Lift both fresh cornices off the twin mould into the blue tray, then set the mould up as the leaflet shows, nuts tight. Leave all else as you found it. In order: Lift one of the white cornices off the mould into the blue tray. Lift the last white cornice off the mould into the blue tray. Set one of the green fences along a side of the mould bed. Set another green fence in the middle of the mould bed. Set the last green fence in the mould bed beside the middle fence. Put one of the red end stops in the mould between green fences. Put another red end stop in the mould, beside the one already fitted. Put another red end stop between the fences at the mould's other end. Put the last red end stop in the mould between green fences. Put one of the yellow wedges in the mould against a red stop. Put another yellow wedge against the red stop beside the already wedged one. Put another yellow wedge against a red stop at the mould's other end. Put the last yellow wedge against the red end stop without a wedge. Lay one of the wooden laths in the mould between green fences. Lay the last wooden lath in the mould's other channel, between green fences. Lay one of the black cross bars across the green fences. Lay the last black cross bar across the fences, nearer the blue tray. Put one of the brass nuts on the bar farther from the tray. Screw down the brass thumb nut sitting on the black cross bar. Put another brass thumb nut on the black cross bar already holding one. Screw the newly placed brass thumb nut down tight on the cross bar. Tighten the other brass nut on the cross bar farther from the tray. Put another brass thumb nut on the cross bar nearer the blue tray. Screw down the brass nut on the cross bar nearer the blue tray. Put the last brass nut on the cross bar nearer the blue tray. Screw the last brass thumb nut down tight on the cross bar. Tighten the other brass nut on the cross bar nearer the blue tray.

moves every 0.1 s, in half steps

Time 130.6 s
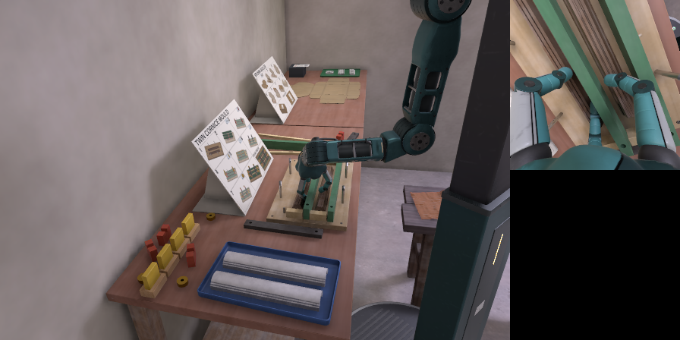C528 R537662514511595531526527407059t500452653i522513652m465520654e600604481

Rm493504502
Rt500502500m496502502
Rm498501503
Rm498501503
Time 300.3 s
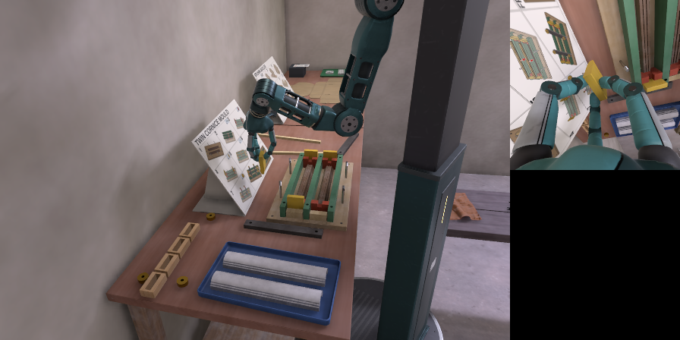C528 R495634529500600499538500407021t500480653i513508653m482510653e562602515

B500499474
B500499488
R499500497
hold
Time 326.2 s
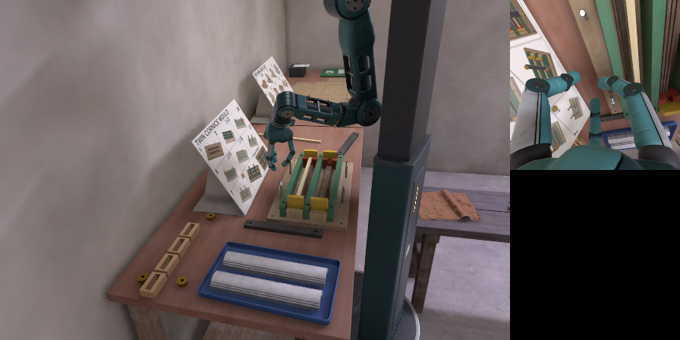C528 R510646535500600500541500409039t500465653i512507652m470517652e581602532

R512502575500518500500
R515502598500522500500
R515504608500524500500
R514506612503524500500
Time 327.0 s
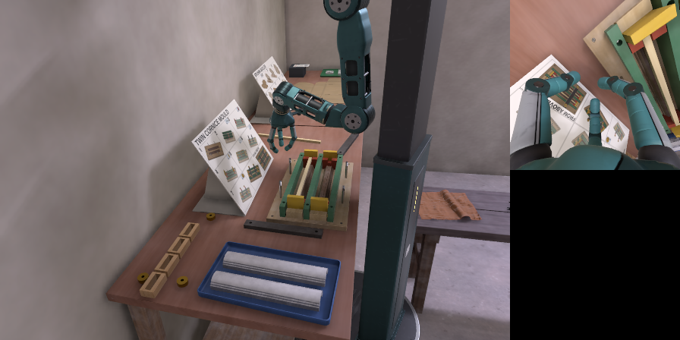C528 R516650576500600499510499401039t500465653i512507652m470517652e571604522

R514522612503524500500
R514522612501524498500
R514522612501526498500
R514522612503526500500
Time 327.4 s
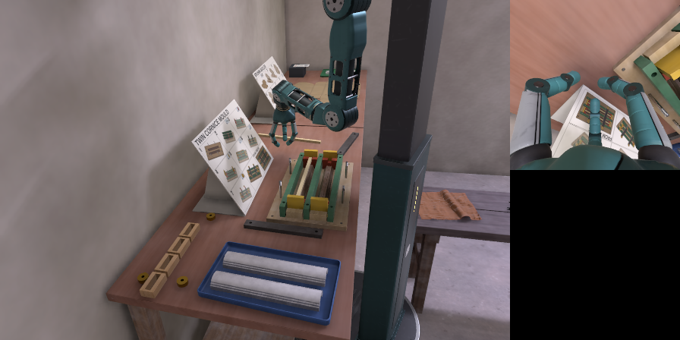C528 R520655599500600499492499400039t500465653i512507652m470517652e560605531

R514520612503524500500
R516522611503524500500
R514524609502524501500
R514524609500524500500
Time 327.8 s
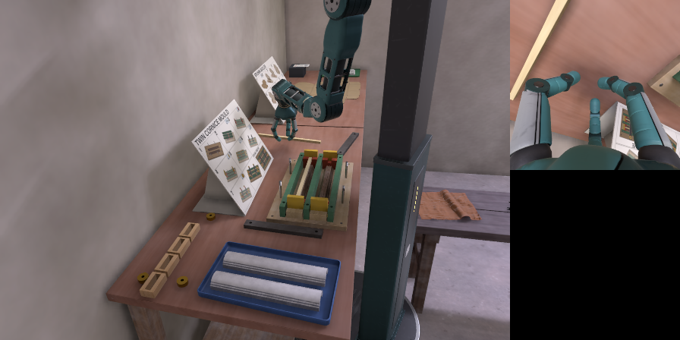C528 R523659622500600499475499403039t500465653i512507652m470517652e551602548

R514524609501524498500
R512522603503524500500
R510520589503520500500
R508514562503514500500
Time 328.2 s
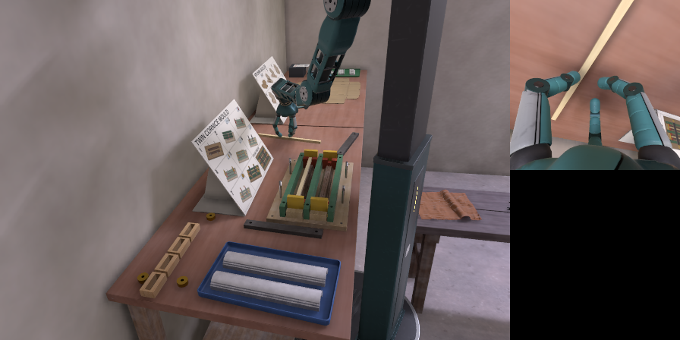C528 R526664643500600499459499409039t500465653i512507652m470517652e545593568

R504506534
R501502511501502498500
R499500502500502500500
hold
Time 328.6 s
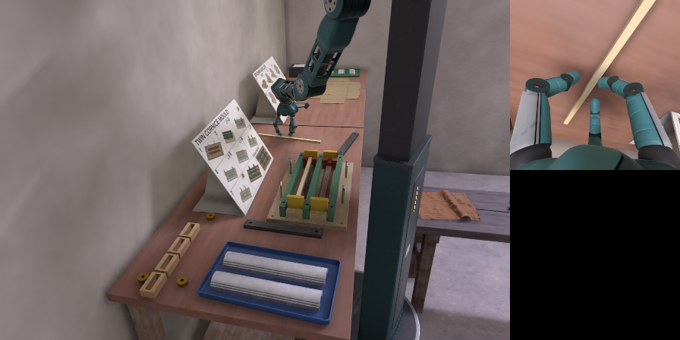C528 R526665647500600499456500410039t500465653i512507652m470517652e543589573

hold
hold
Rt500516500i508505499m496502500
hold
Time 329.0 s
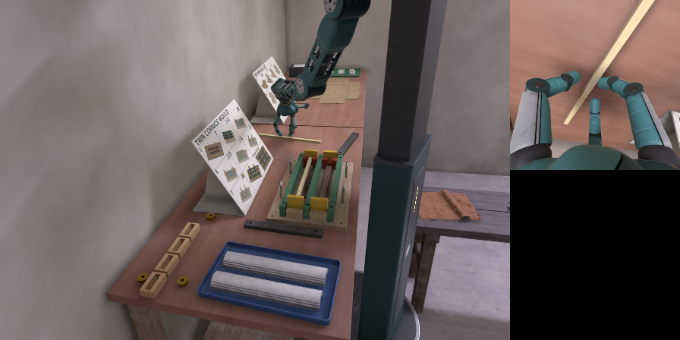C528 R526665647500600499456499410039t500468653i513507652m470518652e543589573

Rt500515499i509505499
Ri511507501
Rt500502500i513507501
Ri512507501
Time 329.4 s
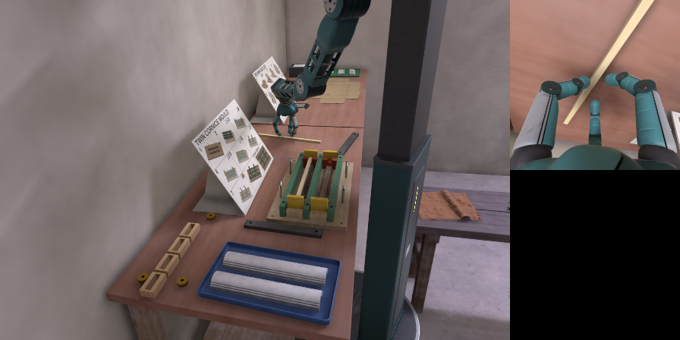C528 R526665647500600499456499410041t500482652i526515652m466519652e543590573

hold
hold
hold
R502502501
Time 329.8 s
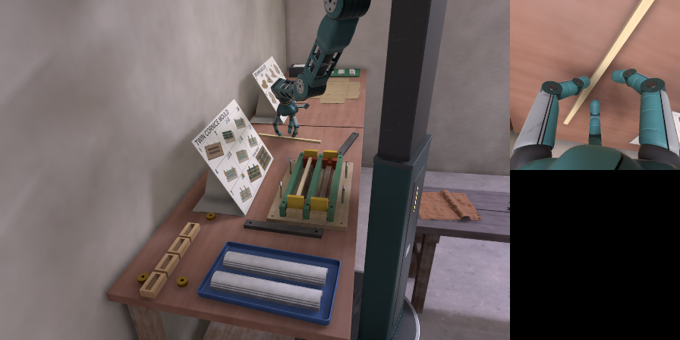C528 R526665647500600499456499410047t500482653i533519652m466519652e543590573

R502506501
R502512501
R502518501
R502520501
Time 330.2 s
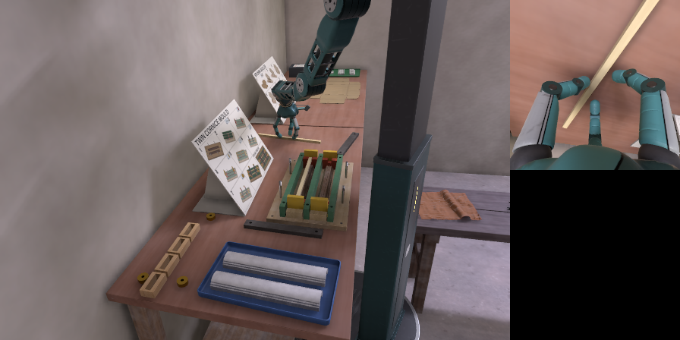C528 R527668647500600499456499410047t500482653i533519652m466519652e543589574

R500520503
R499514502
R500508500
hold
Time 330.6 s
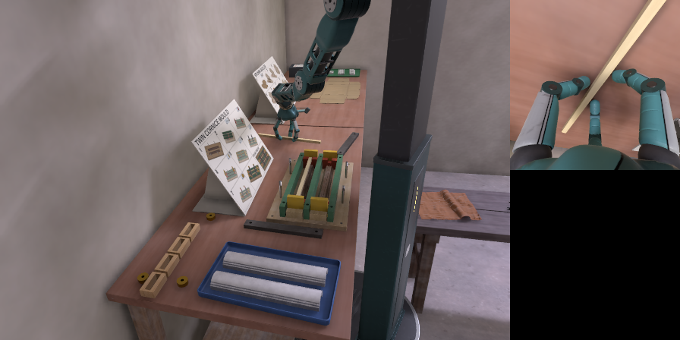C528 R527671648500600499456499410047t500482653i533519652m466519652e542587576

hold
hold
Rt500510500i489494500m511493500
hold
Ri490494500
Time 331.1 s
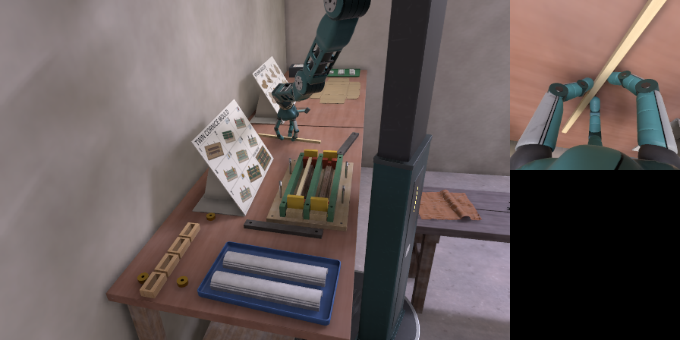C528 R527671648500600499456499410033t500489653i527516653m473516653e542587576

Ri494497500m505497500
Rt500505498i492495499m507496499
Rt500508496i490494498m510494498
R500502500t500510495i489493497m511494497
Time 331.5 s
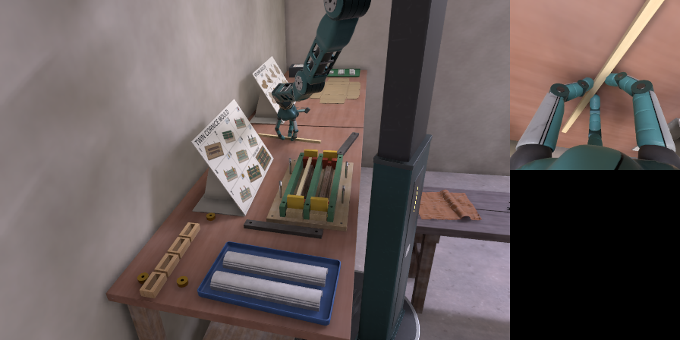C528 R527671648500600500456500410026t500489654i523513653m477513653e542587576

Rt500513493i489494496m511494496
Rt500515492i490494495m510494495
Rt500517491i492495495
hold
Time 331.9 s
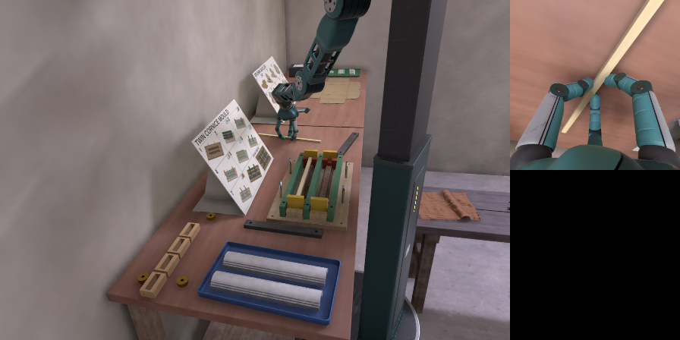C528 R527671648500600500456500410023t500489653i521512652m479512653e542587576

hold
R500496500
R501490498
R506476492498498499500
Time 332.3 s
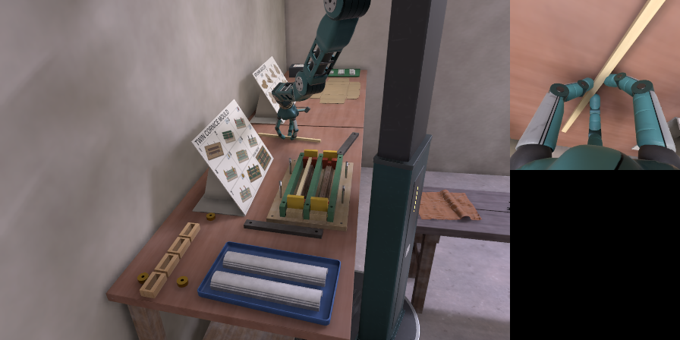C528 R527669647500600499456499410023t500489653i521512652m479512652e543588575

R515464481496492499500
R529458459494486501500
R543460437492480501500
R551458421492476501500
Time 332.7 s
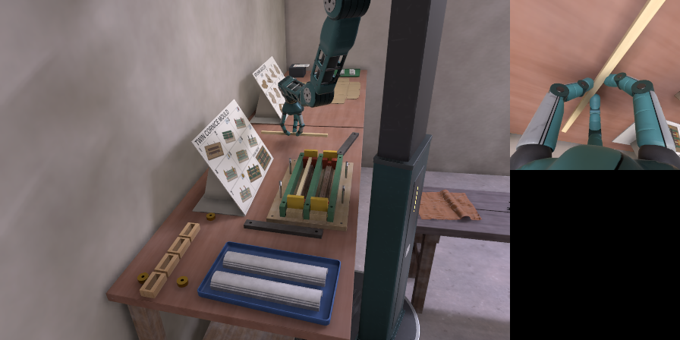C528 R533661638500600495467495406023t500489653i521512652m479512652e549596564

R550454412493472502500
R541450408495472504500
R529446406498470503500
R514442407499468502500
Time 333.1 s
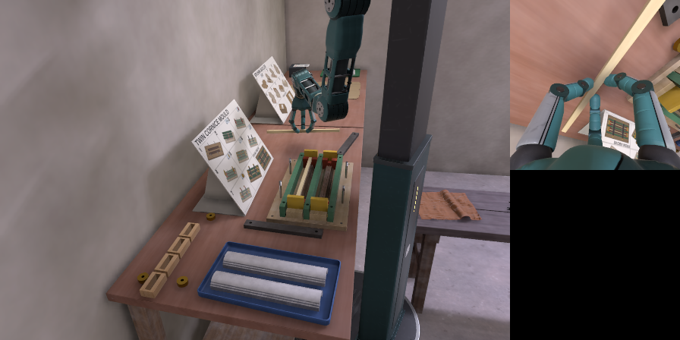C528 R541650619499600493487493401023t500489653i521512652m479512652e557603545

R501440404500466500500
R483442404500466500500
R471446404501464498500
R459452405500464497500
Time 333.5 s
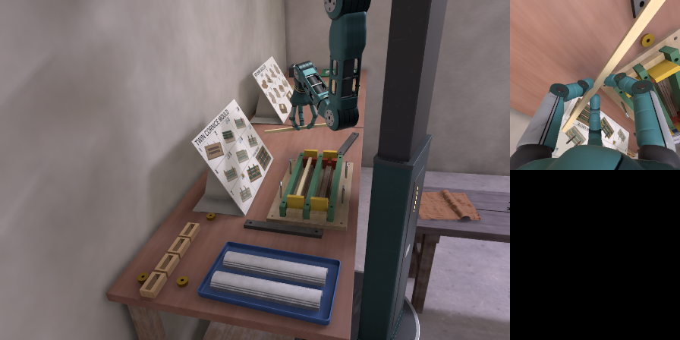C528 R538639599502600495512495401023t500489653i521512652m479512652e562605530

R452458405500464497500
R447464406500464497500
R445470404498464499500
R443480403498466499500
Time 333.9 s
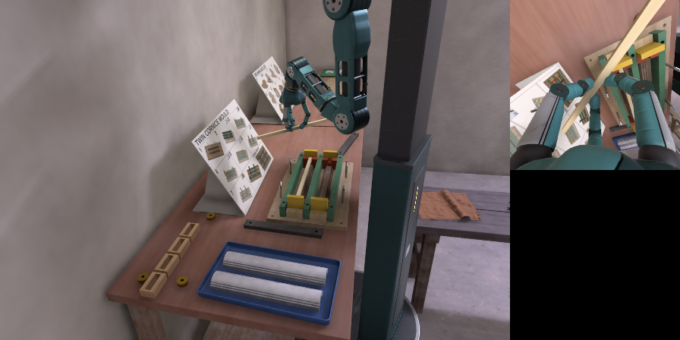C528 R527631579505600497537495407023t500489653i521512652m479512652e568604521

R443490400498466499500
R447498398500466497500
R450506398500466500500
R452516395499468502500
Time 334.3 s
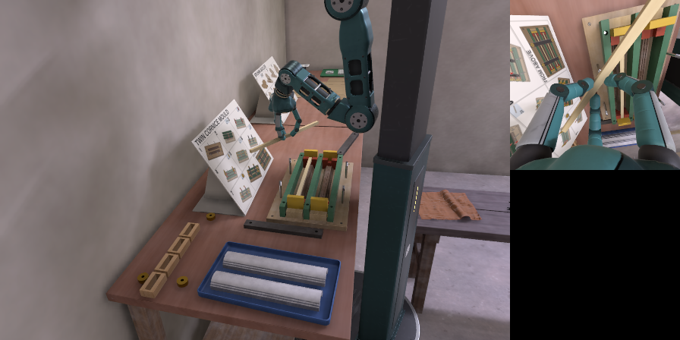C528 R517631559507600499558495419023t500489653i521512652m479512652e576603521

R456522393499468502500
R464532396499466502500
R469542403496466505500
R475552418497468508500
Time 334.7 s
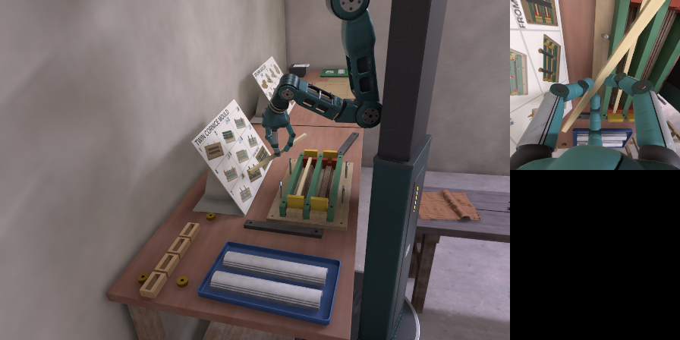C528 R510638538506600500576496435023t500489653i521512652m479512652e582602528

R482554435497472510500
R489544461498480509500
R493528482498488506500
R496512495499496504500
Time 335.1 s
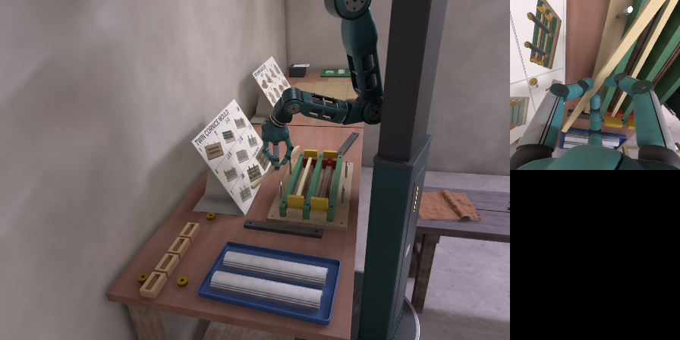C528 R508645532501600500583499445023t500489653i521512652m479512652e586601532

hold
R498500499499500502500
hold
R500500500
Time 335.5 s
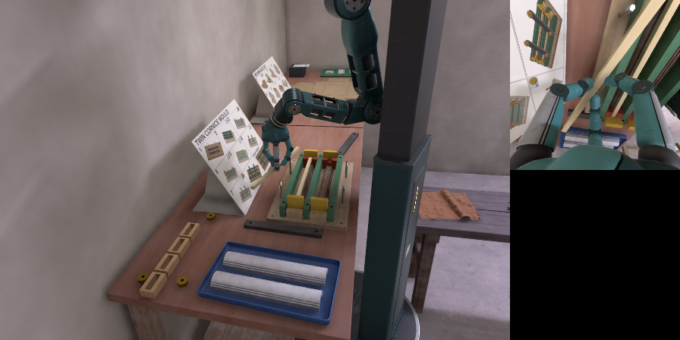C528 R508646531500600500584500445023t500489653i521512652m479512652e586601532

B499500500
B491500502
B476500505
B460500506
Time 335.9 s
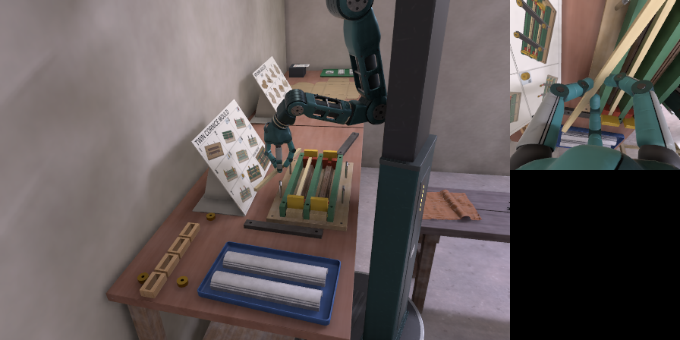C528 R511646527501600499585499447023t500489653i521512652m479512652e590601530

B450500505
B446500506
B449500507
B459500506
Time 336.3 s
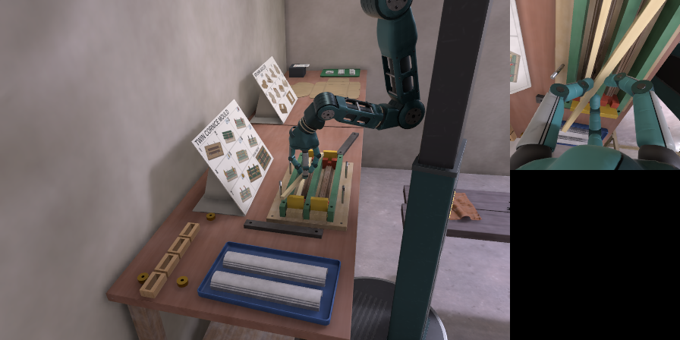C528 R529645514500600500586500449023t500489653i521512652m479512652e607601519

B474501503
B491501498
B500501492
B502501485
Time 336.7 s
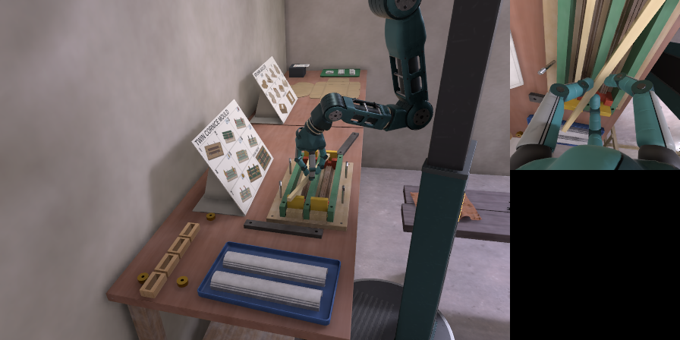C528 R534646512500600500585500448023t500489653i521512652m479512652e613601515

B500501474
B500501463
B500501453
B500501444
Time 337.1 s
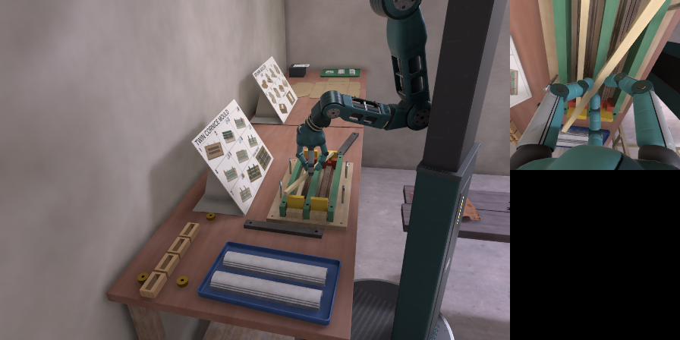C528 R536646518500600500580500440023t500489653i521512652m479512652e614601515

R498500503 B500501435
B500501429
B500501423
R503500499 B500501420
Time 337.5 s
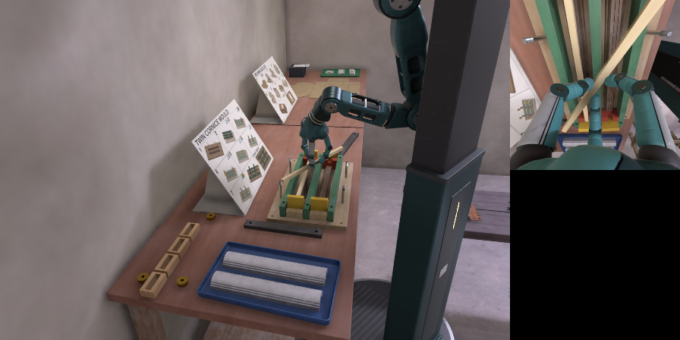C528 R541646534500600500564500423023t500489653i521512652m479512652e617601512

B500501417
R502500501 B500501416
B500501416
B500501417
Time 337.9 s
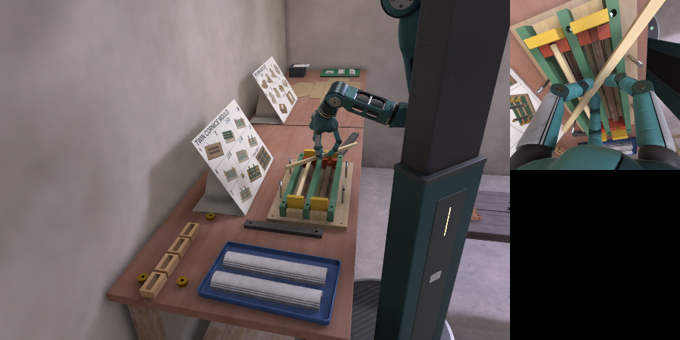C528 R552646548500600500544500410023t500489653i521512652m479512652e619601509

B500501421
B500501425
B500501431
B500501438
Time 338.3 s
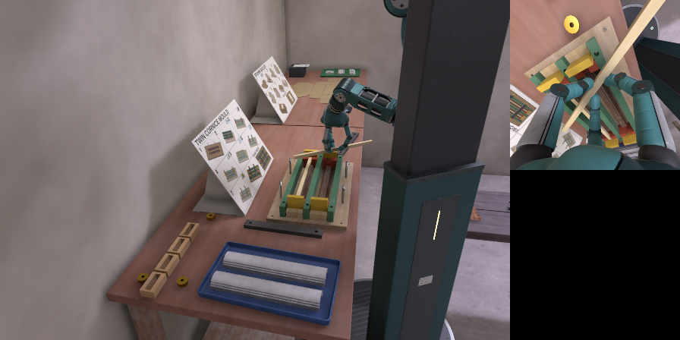C528 R564646558500600500524500403023t500489653i521512652m479512652e621601505

B500501447
B501501456
R498500498 B501501465
B501501475
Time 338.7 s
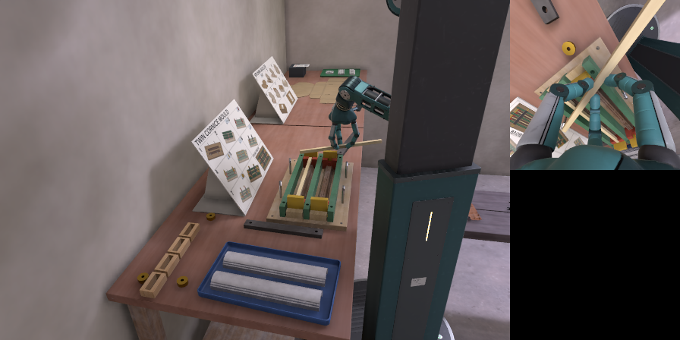C528 R571646563500600500512500401023t500489653i521512652m479512652e622601503

B500501486
hold
hold
hold
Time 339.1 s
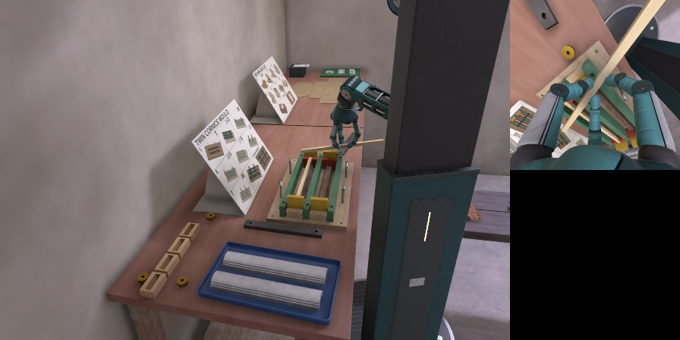C528 R572646563500600500511500401023t500489653i521512652m479512652e622601503

hold
hold
hold
B500500500 E506500
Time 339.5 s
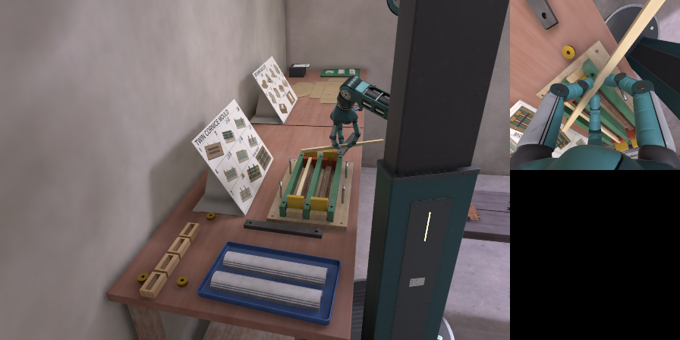C528 R572646563500600500511500401023t500489653i521512652m479512652e622601503

E527500
E558500
E593500
E622500
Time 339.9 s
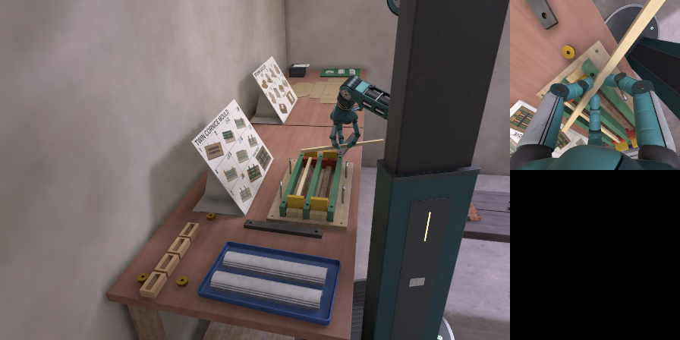C528 R572646563500600500511500401023t500489653i521512652m479512652e622601503

E639500
E643500
E631500
E606500
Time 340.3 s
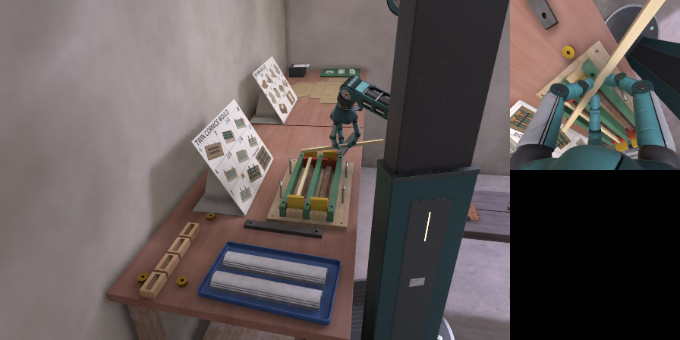C528 R572646563500600500511500401023t500489653i521512652m479512652e622601503

E570500
hold
hold
hold
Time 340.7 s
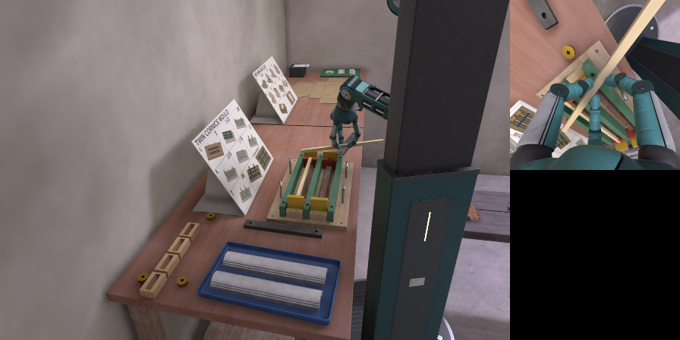C528 R572646563500600500511500401023t500489653i521512652m479512652e622601503

hold
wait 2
R497500497500498500500
R494498492500492500500
R490496482500482500500
